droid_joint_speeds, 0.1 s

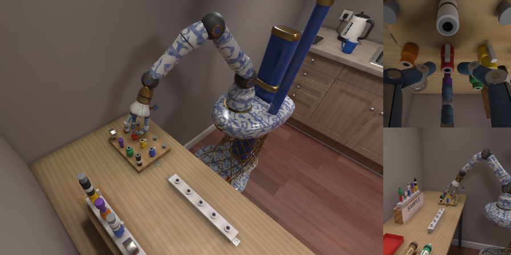R joints 17 35 -1 101 34 23 -116, 630 -124 891, 46 7 -88, 28 93 22, 37, tips 0 -27 146, 22 13 147, -22 13 147. Torso joints 502. Base. Camera 833 536 1587, -45 -54 -71, -81 59 7

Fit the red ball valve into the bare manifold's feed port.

[0.07, 0.11, 0.10, 0.02, 0.05, -0.14, -0.08, 0.81, 0.000, 0.000, 0.000, -0.015, -0.009, 0.000, 0.015, -0.009, 0.000, 0.000, 0.000, 0.000, 0.00]
